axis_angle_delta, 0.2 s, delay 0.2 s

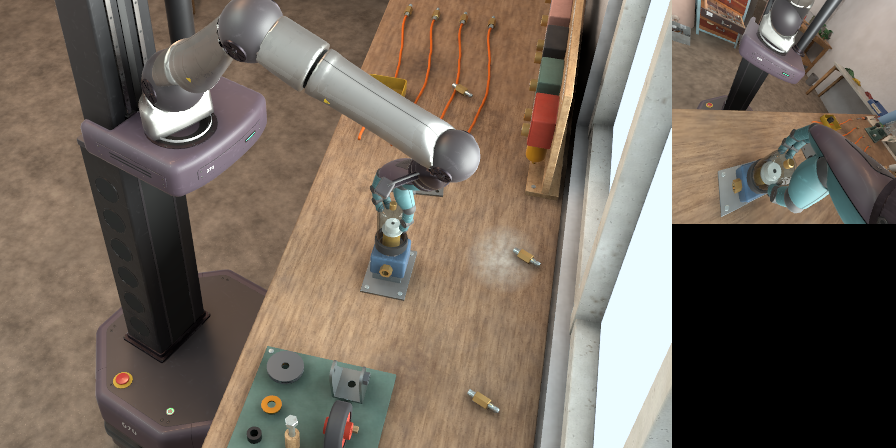R 529 16 146, 0 0 -100, -91 41 0, 44, tips 15 17 124, 24 77 125, 7 76 125, -10 43 56, -22 42 51. Base. Camera 1037 -911 1179, -39 58 -71, 82 57 1

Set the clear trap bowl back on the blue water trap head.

position: 0.0 -0.1 -0.3; rotation: -0.01 0.00 -1.00 4.0; gripper: 2.9; thumb: 0.2 2.7 -0.6; index: -0.1 -1.6 -0.3; middle: 0.0 -1.0 -0.3; ring: 0.0 0.0 0.0; little: 0.0 0.0 0.0
base: 0.0 0.0 0.0
